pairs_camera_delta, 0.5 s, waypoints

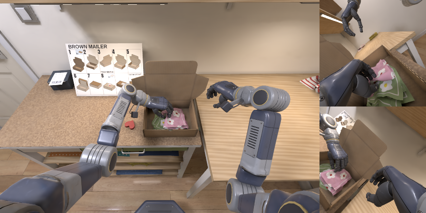R 225 -24 625, -9 43 90, -34 -86 38, 30, tips 14 24 124, 21 69 125, 4 69 126, -13 70 121, -28 72 109. L 31 48 771, 34 59 74, -94 22 26, 17, tips 15 -31 124, 21 -64 126, 4 -63 125, -12 -63 122, -27 -64 109. Base. Head 0 51. Camera 1479, 0 -63 -78

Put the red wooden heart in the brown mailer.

R: position x=+1 y=+0 z=+0 grip=-1 thumb thumb_x=+0 thumb_y=+0 thumb_z=+0 index index_x=+0 index_y=+0 index_z=+0 middle middle_x=+0 middle_y=-1 middle_z=+0 ring ring_x=+0 ring_y=+0 ring_z=+0 little little_x=+0 little_y=+0 little_z=+0 | L: position x=-22 y=-42 z=-59 rotation rx=-3.0 ry=-19.3 rz=-6.4 grip=+45 thumb thumb_x=+0 thumb_y=+25 thumb_z=+0 index index_x=+0 index_y=-23 index_z=+0 middle middle_x=+0 middle_y=-25 middle_z=+0 ring ring_x=+0 ring_y=-22 ring_z=+0 little little_x=-1 little_y=-25 little_z=+0 | base forward=+0 left=+0 turn_left=+0.0 | head pan=+0.0 tilt=-0.2
